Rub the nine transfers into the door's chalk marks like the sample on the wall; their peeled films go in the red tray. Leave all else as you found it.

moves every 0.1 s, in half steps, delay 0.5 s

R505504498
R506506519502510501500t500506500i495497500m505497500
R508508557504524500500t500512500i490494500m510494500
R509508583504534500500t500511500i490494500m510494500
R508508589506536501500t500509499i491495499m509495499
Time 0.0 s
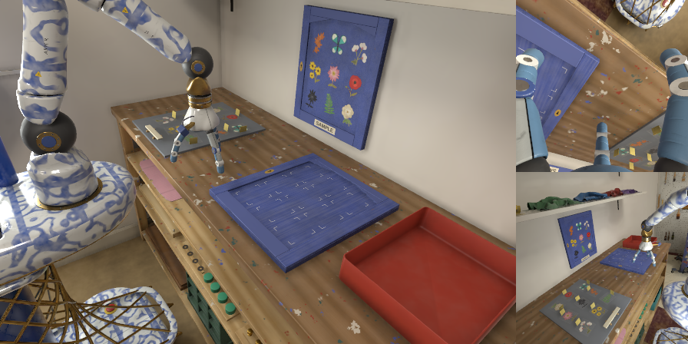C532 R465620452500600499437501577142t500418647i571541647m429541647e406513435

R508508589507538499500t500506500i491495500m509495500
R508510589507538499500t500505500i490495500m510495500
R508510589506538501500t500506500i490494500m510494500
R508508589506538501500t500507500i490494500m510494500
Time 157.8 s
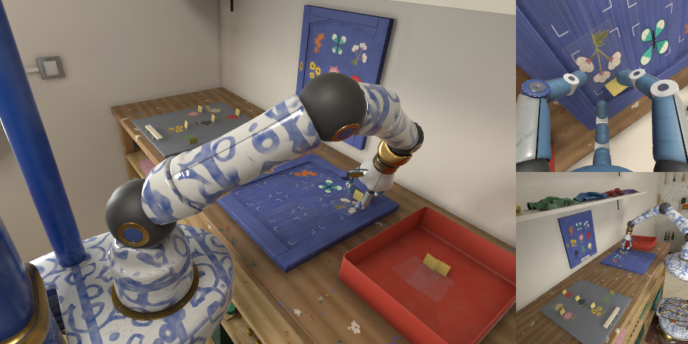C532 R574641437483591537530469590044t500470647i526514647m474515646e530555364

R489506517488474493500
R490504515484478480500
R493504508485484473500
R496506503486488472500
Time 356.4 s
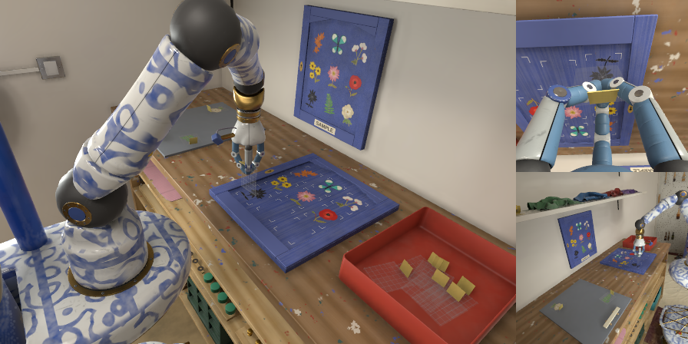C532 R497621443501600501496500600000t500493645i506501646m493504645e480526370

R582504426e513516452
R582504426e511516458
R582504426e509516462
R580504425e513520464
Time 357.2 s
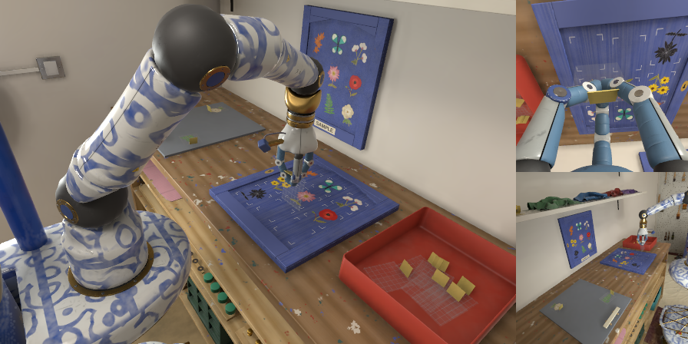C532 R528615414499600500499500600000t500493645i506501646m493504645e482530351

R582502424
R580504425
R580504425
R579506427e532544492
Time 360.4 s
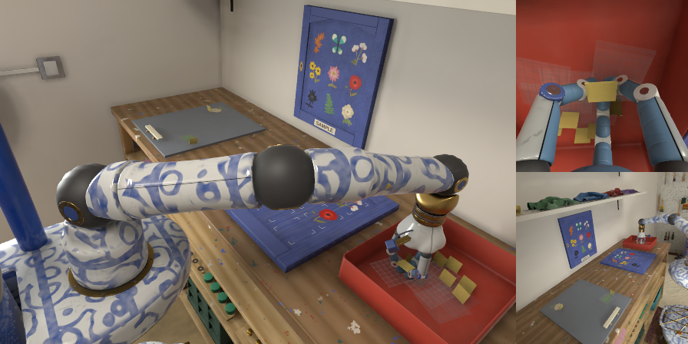C532 R586647379500600500499500600021t500481646i516508646m484510646e510572352

R500488500
R499464497
R498428499m501500500
R500400500
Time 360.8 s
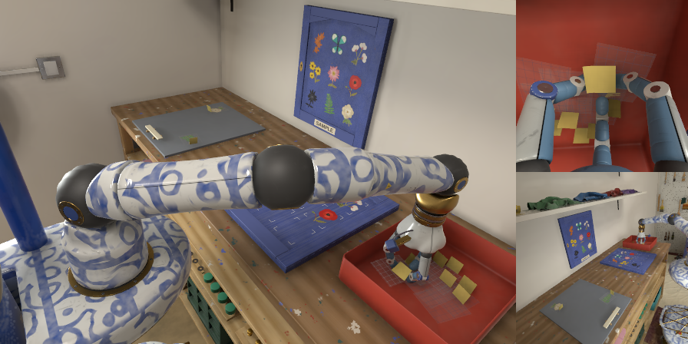C532 R586647379500600500499500600028t500478646i519511647m481511646e510572352

R500392500
R500416500
R497458501
hold
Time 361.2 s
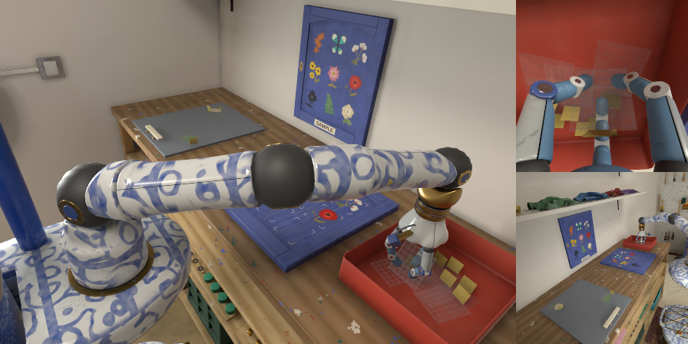C532 R586635379500600500500500600028t500478646i519511647m481511646e509569352

hold
hold
R499502502
R499504511500502500500
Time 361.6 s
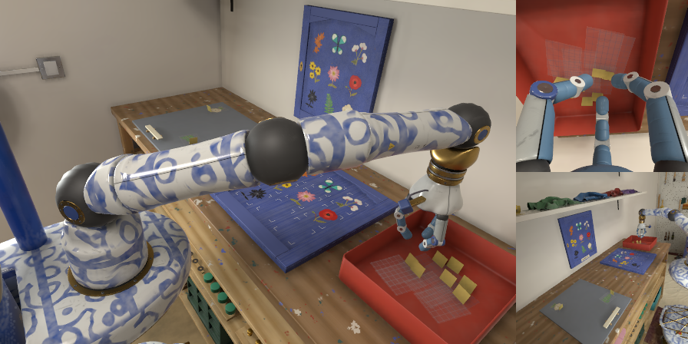C532 R586621379500600500500500600028t500478646i519511647m481511646e508563355

R494506528499506502500
R488508551498512504500
R482510570496518503500
R475512587494522503500
R467514603494528503500
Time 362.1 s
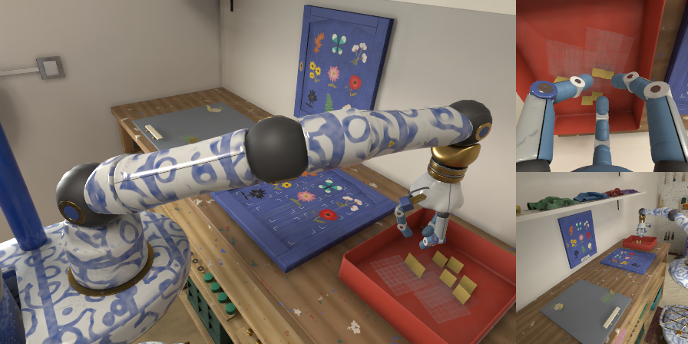C532 R586621379500600500500500600028t500478646i519511647m481511646e508563356

R458518618492534502500e493484576
R446518628490538501500e487478586
R435516635490542501500e481478592
R422518638488548500500e471478594
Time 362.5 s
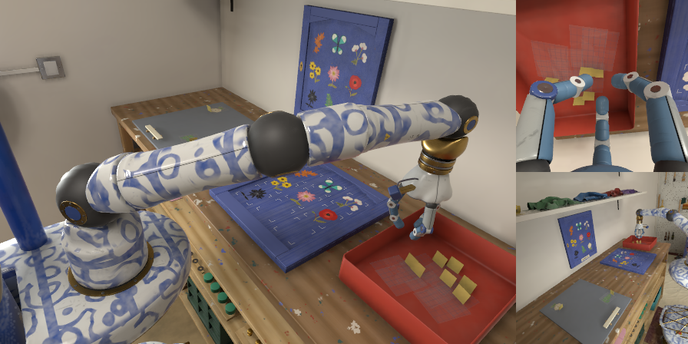C532 R583623393498600497512503599028t500478646i519511647m481511646e508562363

R412518636486554497500e465478597
R401518635486558492500e456476597
R393514628487562491500e448476595
R386512620489566487500e438472592
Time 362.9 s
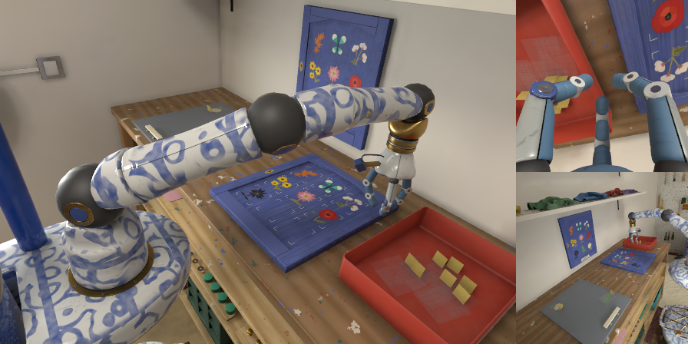C532 R572626419496600491538510592028t500478646i519511647m481511646e506559380

R380508610488570484500e429472589
R376504601490572481500e421470582
R377502592491572479500e417472573
R378498581495572477500e413472564
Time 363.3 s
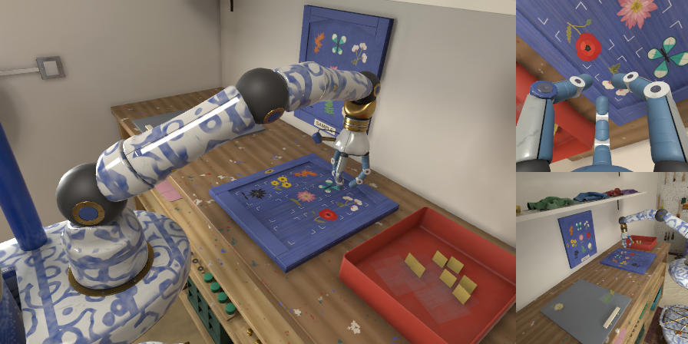C532 R555629443496599483568515572028t500478646i519511647m481511646e498555400

R381494572497572476500e411472554
R384492562502572476500e411472542
R389488553504572477500e411474533
R395488545505568478500e416476525
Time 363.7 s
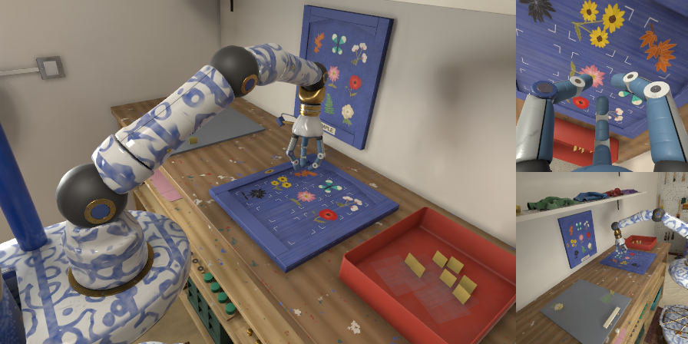C532 R530629466500597477595507530028t500478646i519511647m481511646e482550418

R404486538506564481500e422476517
R412484532508560481500e428476511
R422484526509554484500e434480505
R432486520509548487500e441482500
